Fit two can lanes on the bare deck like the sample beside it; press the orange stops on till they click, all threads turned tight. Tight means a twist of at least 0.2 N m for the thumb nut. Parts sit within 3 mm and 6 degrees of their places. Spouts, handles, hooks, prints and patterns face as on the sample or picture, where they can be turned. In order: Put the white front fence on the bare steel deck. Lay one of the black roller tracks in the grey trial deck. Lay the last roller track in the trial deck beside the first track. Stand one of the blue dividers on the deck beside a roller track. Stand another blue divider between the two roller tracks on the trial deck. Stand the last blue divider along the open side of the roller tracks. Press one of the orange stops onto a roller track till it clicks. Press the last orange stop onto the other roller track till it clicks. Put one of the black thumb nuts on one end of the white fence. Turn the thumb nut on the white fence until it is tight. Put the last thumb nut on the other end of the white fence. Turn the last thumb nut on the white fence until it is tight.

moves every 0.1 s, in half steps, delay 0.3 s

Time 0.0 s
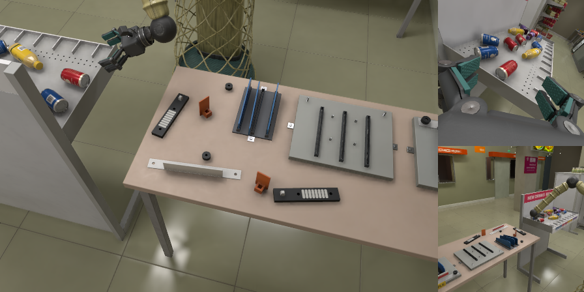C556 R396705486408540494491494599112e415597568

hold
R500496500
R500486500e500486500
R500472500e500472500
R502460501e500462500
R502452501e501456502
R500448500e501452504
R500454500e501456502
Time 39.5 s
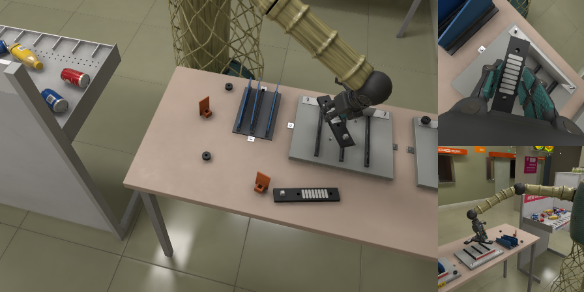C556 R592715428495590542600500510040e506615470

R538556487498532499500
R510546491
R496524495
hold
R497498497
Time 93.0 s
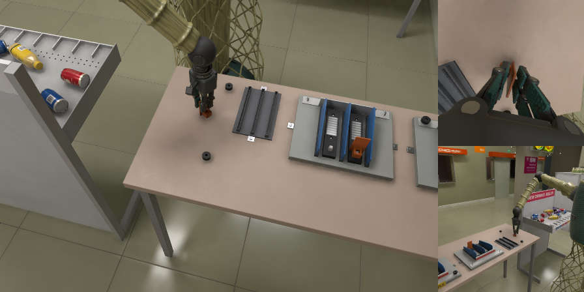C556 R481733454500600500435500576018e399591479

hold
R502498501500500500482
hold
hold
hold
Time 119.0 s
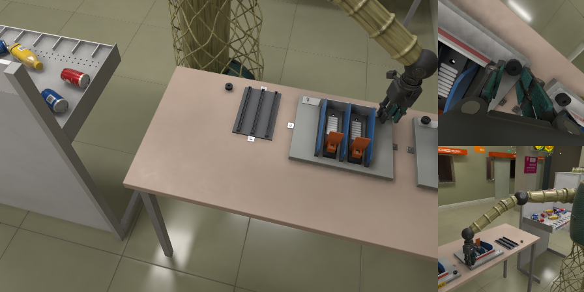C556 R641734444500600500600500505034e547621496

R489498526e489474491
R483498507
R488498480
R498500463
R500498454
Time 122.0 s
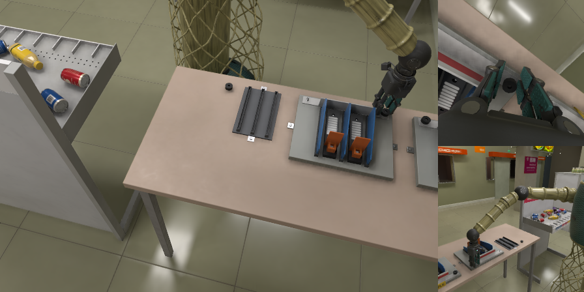C556 R639734451500600500600500506034e545614494

R509500473
R514500492
R512500520
R502500535
R495498526
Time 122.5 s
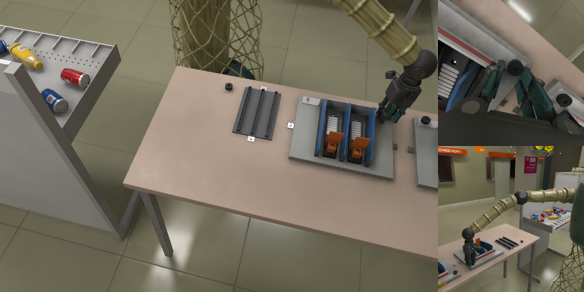C556 R640734442500600501600500505033e547622496

R491500511500494500500
R494500500500466500500e484500488
R498500499500434500500
R500500500500420500500
R500498500500420500500
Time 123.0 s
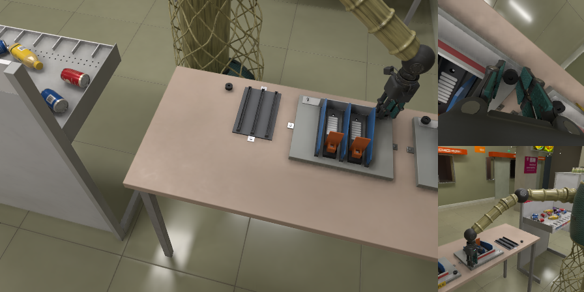C556 R640734447500600500599500516033e546618494

R501500502500418500500
R501500502500424500500
R498500501500452500500
R500500500500484500500
hold
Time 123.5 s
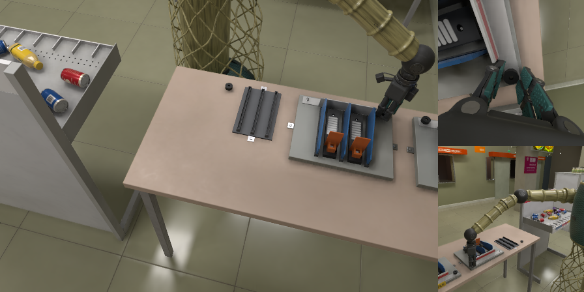C556 R640734447500600500557500582033e543620492

R501500502
R501500502500508500481
R500500500500544500500
R500498500500582500500
R501498502500602500500
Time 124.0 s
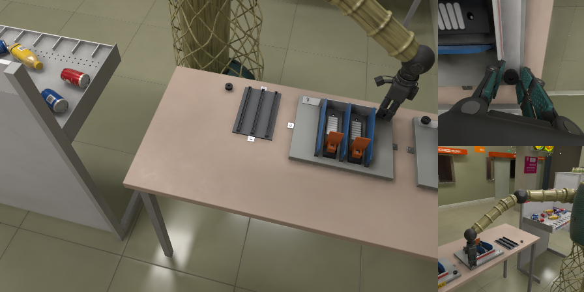C556 R640734447500600500557500582033e543620492

R500500500500604500500
R500498500500606500500e511492509
R500498500500608500500
R500498500500610500500
R500498500500612500500
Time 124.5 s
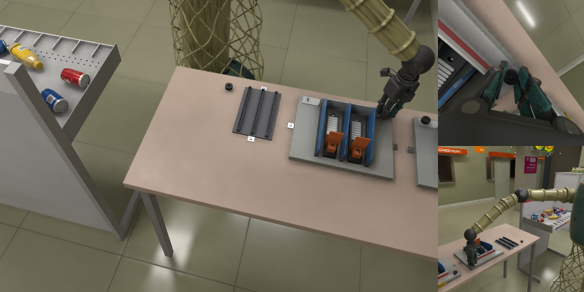C556 R640734447500600500600500507023e547617496

R501500502500476500500
hold
hold
hold
hold
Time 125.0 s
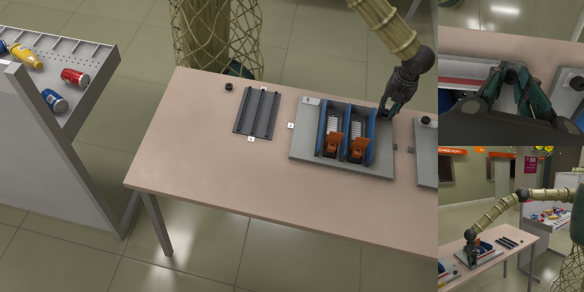C556 R640734447500600500596500471023e549616497

R501500502500506500500
R500500500500516500500
R500500500500516500500
hold
hold
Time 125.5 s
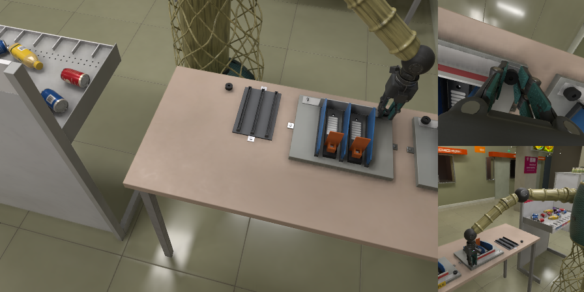C556 R640734447500600500596500471023e549616497

R501498502500506500517
hold
hold
hold
R499498498
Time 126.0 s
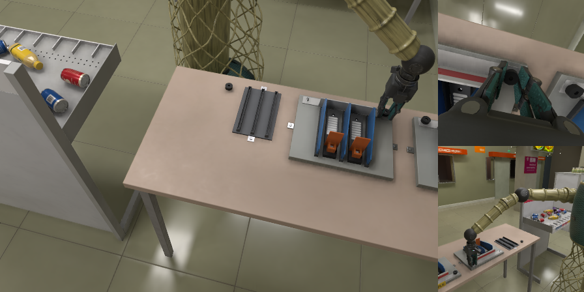C556 R640734448500600500595500469041e549615498

R499498498500500500500
hold
hold
hold
R501470502e492478494
R499438502500498500505e483448492
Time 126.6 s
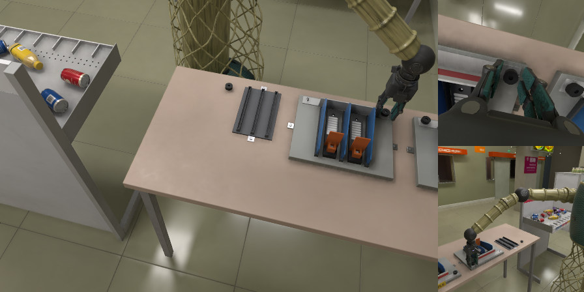C556 R640734447500600500595500468040e549615498

R487406504500488500500e474416489
R467398509500476500500
R433418515500458500500
R401452526501442502500
R382484529502434501500e404418456
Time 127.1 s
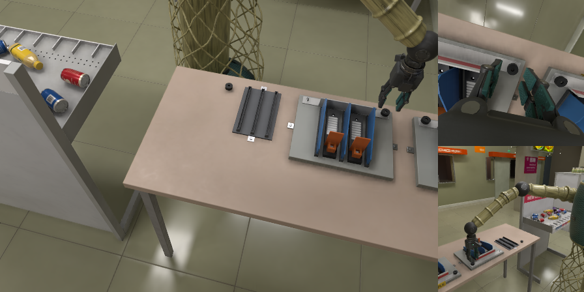C556 R637716448500600499597499477045e543598495

R376506531502432501500e402440455
R376516533502432501500e405456458
R379516534502432501500e409462464
R377516535501432502500e407468466
R376516533501432502500
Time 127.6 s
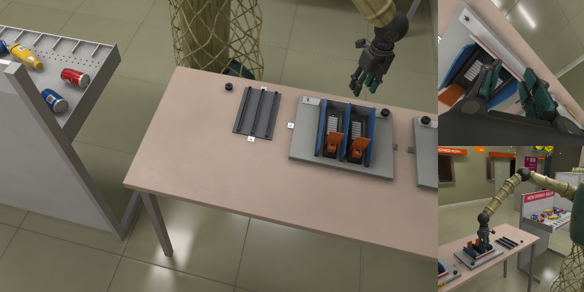C556 R604712457501600499591499541045e519576485

R376518533502432501500
R376516533502432501500e406484475
R374518534501432502500e406488477
R378516532501432502500e409490480
R376516533501432502500e408492484
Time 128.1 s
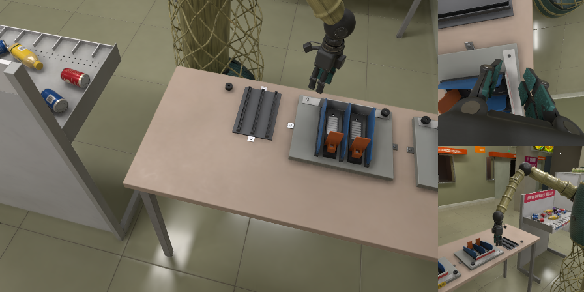C556 R571716466501600500548500588045e494568478

R378516532501434502500e409494488
R380516532501434502500e412494492
R380516532501434502500e413496494
R381516534501434502500e412496498
R381516534501434502500e413496502
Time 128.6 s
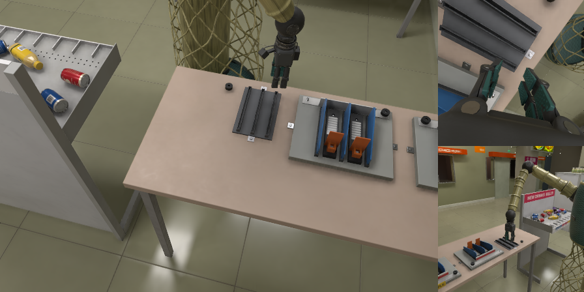C556 R537721475501600500486501599045e469565474

R388518530501438502500e424498503
R397524527501442502500e438502503
R429530520501458502500e464510498
R462532511501476502500
R487520504501490502500
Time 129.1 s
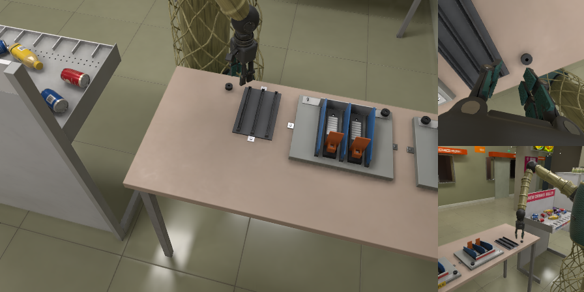C556 R507726483501600500433501575045e447565474

hold
R501500502
hold
R500502500
R501516498
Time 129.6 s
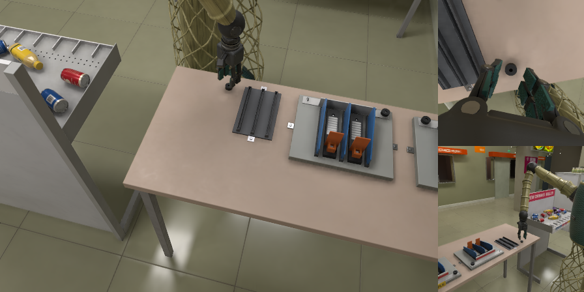C556 R504730484500600500428500570045e445568473

R501532498500502500500
R502538499
R500536500500502500500
R501526502e503528489
R501516502
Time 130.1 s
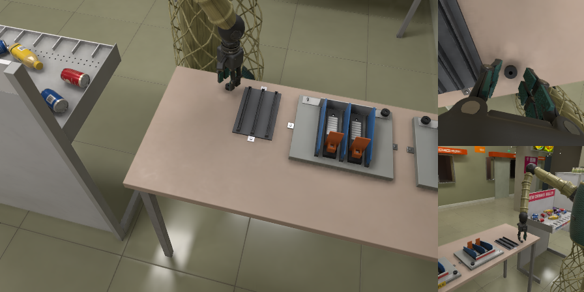C556 R504736484500600500429500570045e448572471

R500506500
hold
hold
R501500502500500500460
R500500500500500500460
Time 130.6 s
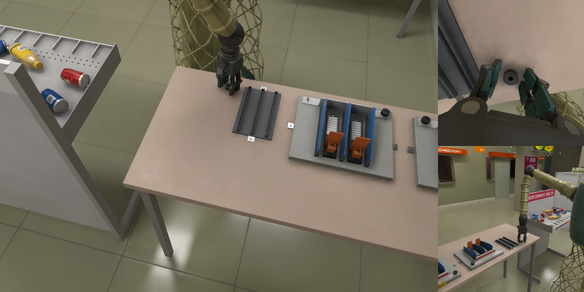C556 R504740484500600500429500571045e448576469

R500500500500500500460
R500498500500500500473
R501500502
hold
hold
hold
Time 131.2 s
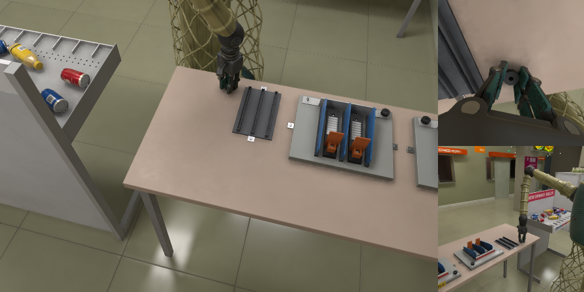C556 R504740484500600500429500571024e448576469

hold
hold
R502498501
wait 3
R506474498498498501500
R516452498498492501500
R547446491500472500500e537450519
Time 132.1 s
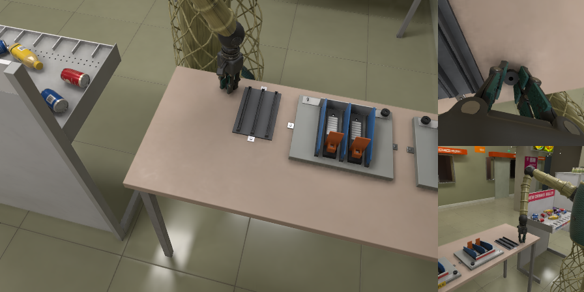C556 R504740484500600500429500571024e449576469

R577456484501452502500e560462514
R597470477501440502500e573480508
R601482474500438500500e563500501
R601486474500436500500e551514496
R601488475499436498500e543524492
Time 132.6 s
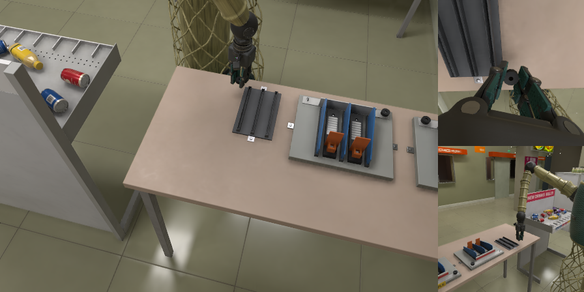C556 R519728481499600500411499545024e460566473

R603488475501438498500e539528491
R606488476499436498500e539530491
R604488477499436498500
R599488476499438498500
R595490477499442498500
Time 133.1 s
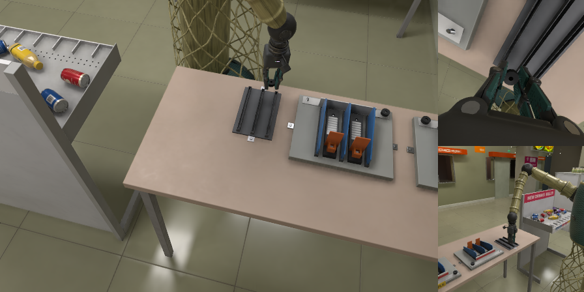C556 R547725473499600500401499486024e473573471

R588496479499448498500
R562506484500462500500
R537512490500476500500
R515510496499488498500
hold
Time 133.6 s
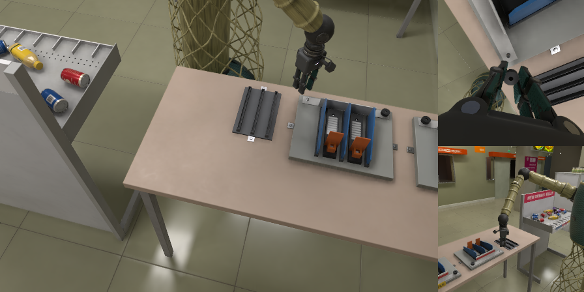C556 R571724467499600500419500441024e485582470

hold
hold
R505508496e501510498
R508516491e507518496
R510520491e510518497
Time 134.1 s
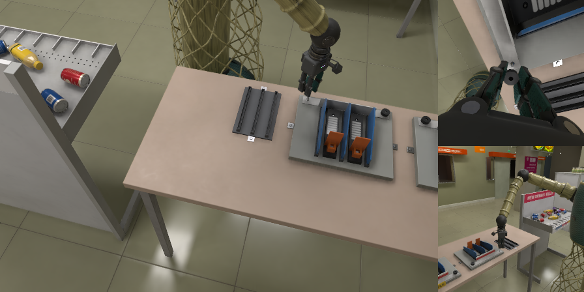C556 R573725467500600500423500437024e486584470

R510518491e510516497
R505514496e508514498
R502510499e504508499
R500512500e504508499
R500512500e504508499
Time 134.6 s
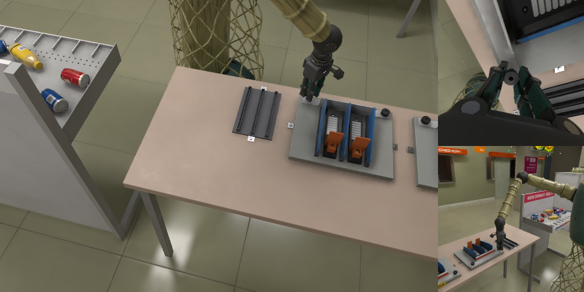C556 R575730465500600500423500437024e488589469

Re502504499
R500510500
hold
hold
R501502502
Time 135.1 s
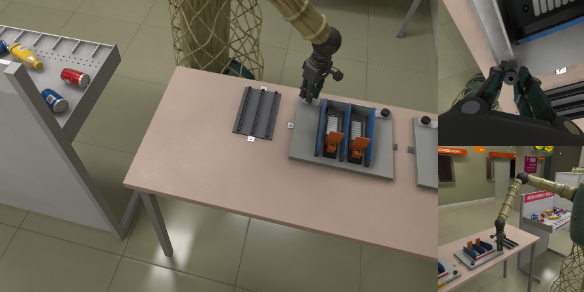C556 R575732465500600500423500437024e489590469

R501508502498508501500
R500508500498546501500
R502504501500584500500e522484510
R502506501500602500500
R501506502498608501500e534476517
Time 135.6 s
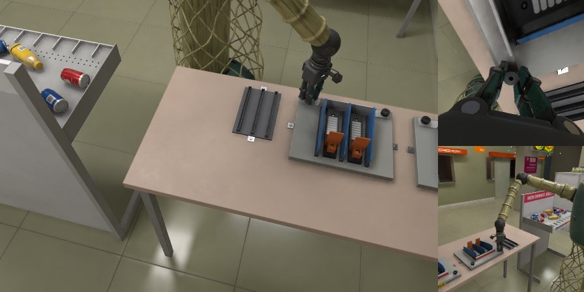C556 R575733465500600500410500456024e491589469

R500506500498608501500
R500506500500606500500
R502504499500574500500
R502504499498532501500
hold
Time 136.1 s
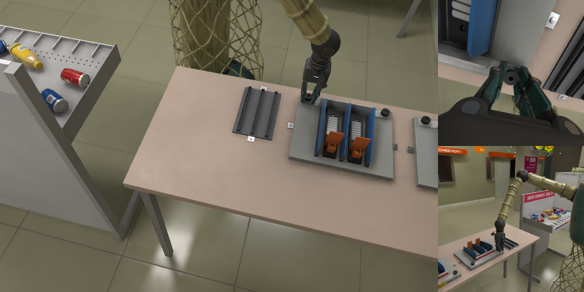C556 R575733465500600500409500543023e499582474

hold
R500500500500500500500
hold
hold
hold
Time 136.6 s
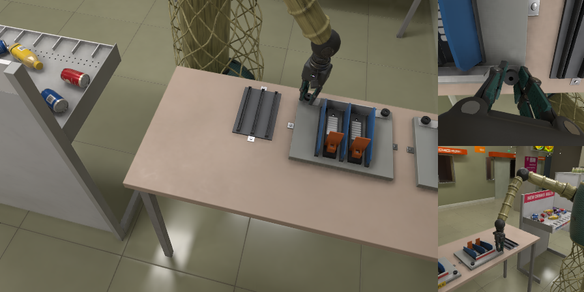C556 R575733465500600500416500555023e501581475

R502500499500500500510
hold
hold
hold
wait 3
R497500503
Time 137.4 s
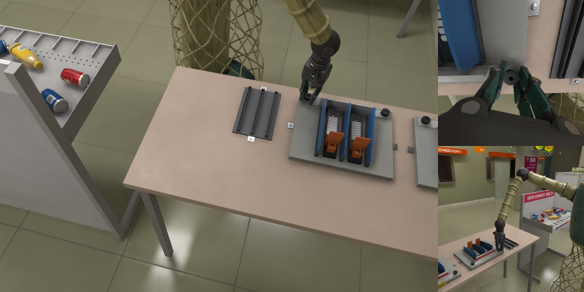C556 R575733465500600500416500555028e501581475

R493500506
R486500496
R479500479
R486500473
R502500479
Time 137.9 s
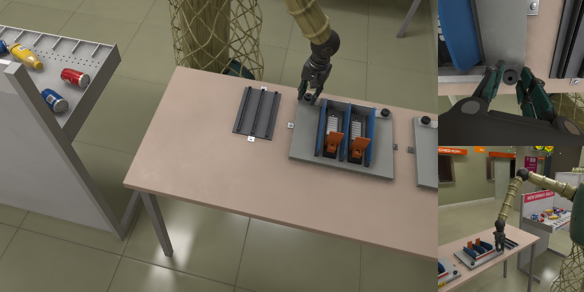C556 R574733465500600500416500555034e500580475

R516500499
R524500524
R527500536
R530498539
R518500534e522494510
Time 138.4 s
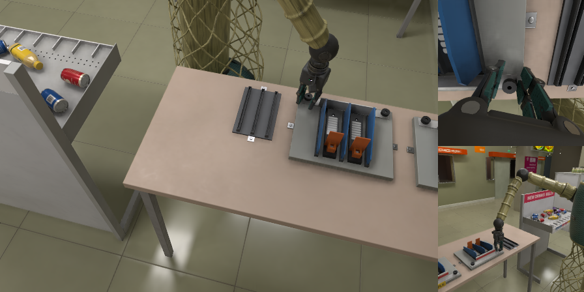C556 R574733462500600500416500555034e500582475

R498500521e504490505
R484498501e489496497
R475498478e474502489
R474500466e469506486
R473500462e469508486
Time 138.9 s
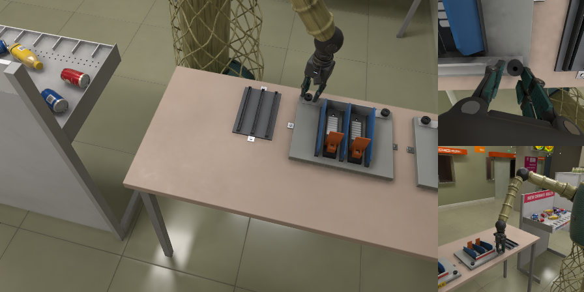C556 R577733469500600500416500555034e504580477

R483498469e478508490
R500498479e495508495
R518500499e513506502
R526502524e526500509
R527500536e531494514
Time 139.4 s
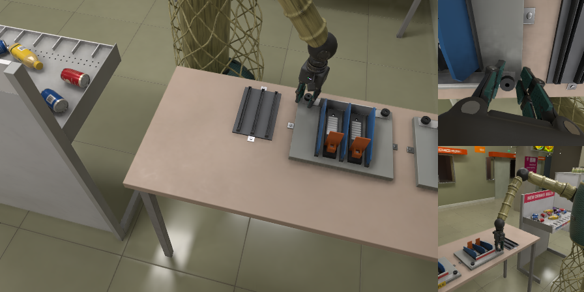C556 R572733461500600500416500555034e498582474

R530500539e533494515
R516500535e522492510
R500498523e508490506
R484500501e491494498
R475500478e476502490
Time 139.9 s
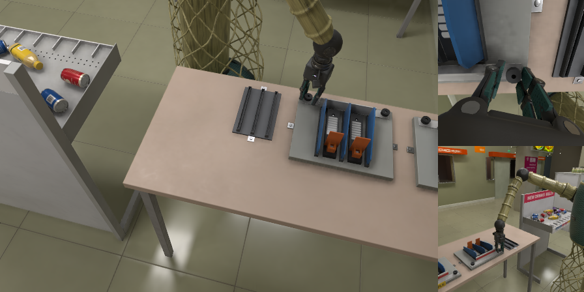C556 R578734468499600500416499555034e505581477

R473500464e467506485
R470498461e467508485
R485498469e478508490
R501498481e495510495
R519498501e511504503
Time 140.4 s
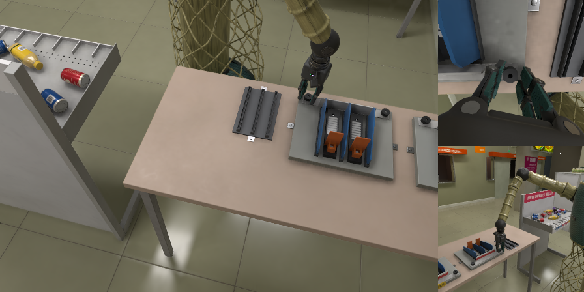C556 R573734463500600500416500555034e499581474

R524500524e526500509
R527500536e531492514
R530500539e533492515
R516500533e522494510
R498500521e508492506
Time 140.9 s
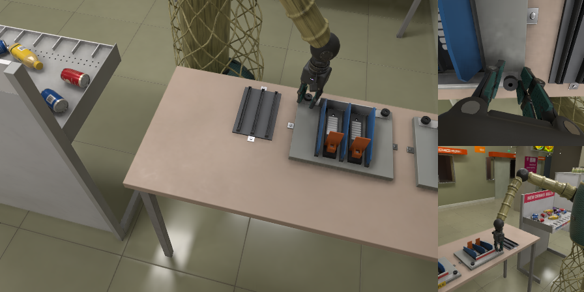C556 R575733463500600500416500555034e502581475

R484500501e491494498
R477500477e476502490
R473498464e467506485
R470498461e467508485
R485500469e478508490
